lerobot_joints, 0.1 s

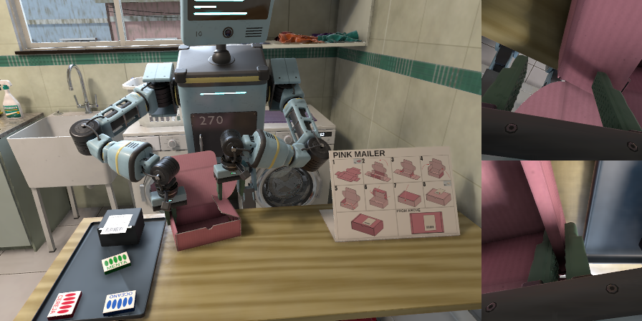R joints 89 44 -94 110 75 -83 51, 394 -200 822, -13 -3 -99, 28 -96 -1, 9. L joints 74 15 -70 109 68 -107 102, 349 10 889, -15 -4 -99, 28 -96 0, 68. Torso joints 460. Base. Camera 1301 -11 1440, -91 6 -40, 7 100 -2
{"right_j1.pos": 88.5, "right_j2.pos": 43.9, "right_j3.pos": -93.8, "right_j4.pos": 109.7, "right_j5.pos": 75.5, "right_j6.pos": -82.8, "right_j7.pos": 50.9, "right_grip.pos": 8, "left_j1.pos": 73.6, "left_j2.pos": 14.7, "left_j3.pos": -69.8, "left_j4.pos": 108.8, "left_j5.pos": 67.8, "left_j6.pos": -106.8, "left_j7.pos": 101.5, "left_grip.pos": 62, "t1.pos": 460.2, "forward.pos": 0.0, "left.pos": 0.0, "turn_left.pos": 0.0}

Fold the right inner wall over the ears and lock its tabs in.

{"right_j1.pos": 88.3, "right_j2.pos": 43.9, "right_j3.pos": -93.6, "right_j4.pos": 109.4, "right_j5.pos": 75.7, "right_j6.pos": -82.3, "right_j7.pos": 51.2, "right_grip.pos": 5, "left_j1.pos": 77.6, "left_j2.pos": 12.8, "left_j3.pos": -77.8, "left_j4.pos": 104.0, "left_j5.pos": 69.2, "left_j6.pos": -102.0, "left_j7.pos": 102.5, "left_grip.pos": 56, "t1.pos": 459.5, "forward.pos": 0.0, "left.pos": 0.1, "turn_left.pos": 0.0}
